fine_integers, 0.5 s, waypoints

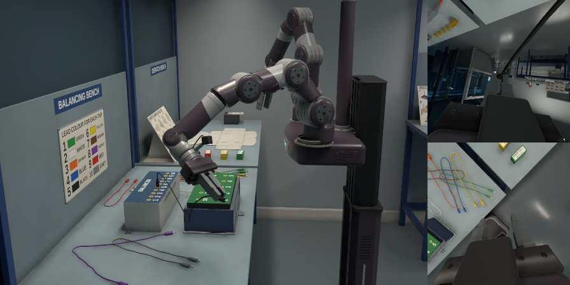R 239 -451 331, 21 -14 -97, -57 -82 -1, 50. L 347 521 244, -64 53 -56, -63 -78 -1, 10. Base. Camera 208 1727 696, 12 -96 -24, -99 -12 -2
23921,-45091,33131,29046,-9197,3811,4982,34716,52125,24406,-23803,8276,12572,1015,0,0,0

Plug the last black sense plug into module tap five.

24171,-45066,33078,29045,-9193,3750,4982,34945,52138,24300,-23785,8283,12627,0,89,-5,0
